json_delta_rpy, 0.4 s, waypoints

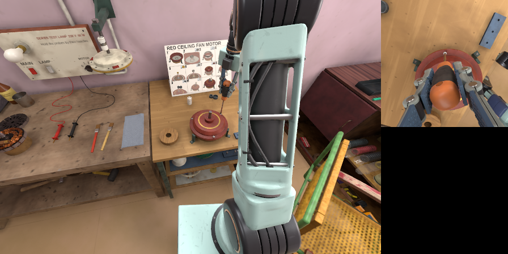R 562 -52 223, -1 0 -100, -69 -73 1, 31. Base. Camera -5 132 670, 62 -2 -78, -4 -100 0

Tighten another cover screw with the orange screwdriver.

{"arm": {"position": {"x": -2.1, "y": -1.9, "z": -4.0}, "rotation": {"roll": -0.6, "pitch": -0.2, "yaw": -55.7}, "grip": 0.01}, "base": {"forward": 0.3, "left": 0.0, "turn_left": 0.0}}
